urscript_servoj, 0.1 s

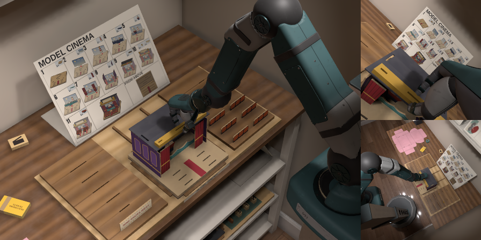R joints 88 41 121 -21 -1, 90 -521 172, -1 -5 -100, 4 -100 5, 10, tips 15 24 124, 17 54 125, 6 45 63. Torso joints 782. Base. Camera 828 322 1380, -45 -52 -73, -75 66 0
servoj([1.5412, 0.7090, 2.1067, -0.3675, -0.0111])
rq_move(227)
set_thumb([0.015, 0.024, 0.124])
set_index([0.017, 0.054, 0.125])
set_middle([0.006, 0.045, 0.063])
set_torso([0.782])
set_base([0.000, 0.000, 0.0000])

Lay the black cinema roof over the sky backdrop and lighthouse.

servoj([1.5408, 0.7145, 2.1037, -0.3765, -0.0213])
rq_move(255)
set_thumb([0.016, 0.035, 0.122])
set_index([0.018, 0.043, 0.121])
set_base([0.000, 0.000, -0.0003])
